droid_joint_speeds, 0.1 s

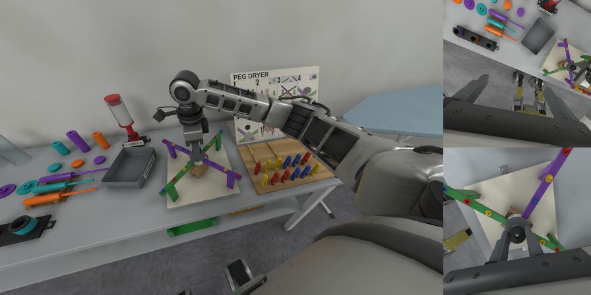R joints 70 26 -67 94 72 -104 164, 460 -95 123, 0 0 -100, 98 -20 0, 31. L joints 142 37 -116 79 -52 106 -142, 437 230 425, 0 0 -100, 0 -100 0, 110. Torso joints 379. Base. Head -24 45. Camera 114 -33 475, 65 -29 -71, -41 -91 0

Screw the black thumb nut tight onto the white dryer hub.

[0.00, 0.01, 0.00, 0.01, 0.00, 0.01, 0.01, 1.00, 0.00, 0.00, 0.00, 0.00, 0.00, 0.00, 0.00, 0.00, 0.000, 0.000, 0.000, 0.00, 0.00, 0.00]
